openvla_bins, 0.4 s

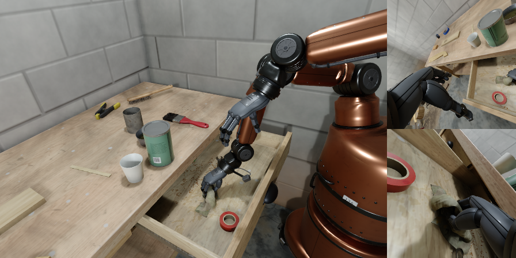R 72 254 907, -4 86 50, -96 10 -25, 0, tips 18 46 99, 18 60 106, 4 54 106, -10 51 103. L 120 13 590, 7 84 53, 94 -23 24, 81, tips 13 10 103, 18 -89 104, 3 -89 105, -11 -90 102. Camera 718, -7 -84 -53

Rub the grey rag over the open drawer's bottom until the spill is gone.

109 116 148 128 146 161 0 128 128 128 128 128 128 128 128 128 128 128 128 128 128 128 128 128 128 255 128 128 128 128 128 128 128 128 128 128 128 128
